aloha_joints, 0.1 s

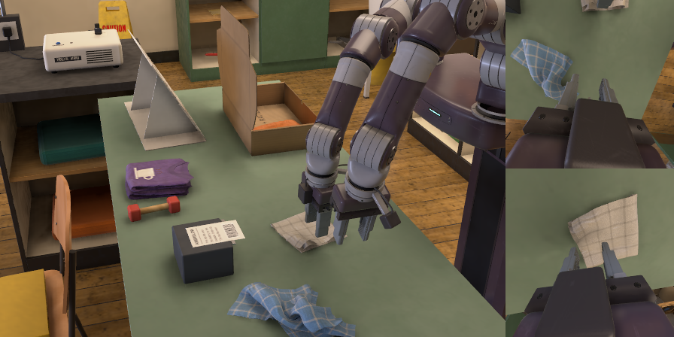R joints -41 71 14 51 -6 49 39, 456 134 49, 0 -11 -99, 11 -99 11, 44. L joints 27 42 22 80 20 46 -133, 462 333 152, -1 -28 -96, -100 1 0, 41. Torso joints 807. Base. Camera 888 1243 815, -22 -86 -47, -97 25 -1
[0.473, 0.731, 0.385, 1.402, 0.355, 0.795, -2.325, 0.43, -0.720, 1.238, 0.243, 0.888, -0.111, 0.851, 0.688, 0.47, 0.807, 0.000, 0.000, 0.000]

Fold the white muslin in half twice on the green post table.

[0.473, 0.730, 0.385, 1.402, 0.355, 0.795, -2.325, 0.43, -0.709, 1.150, 0.276, 0.962, -0.087, 0.812, 0.662, 0.47, 0.807, 0.000, 0.000, 0.000]
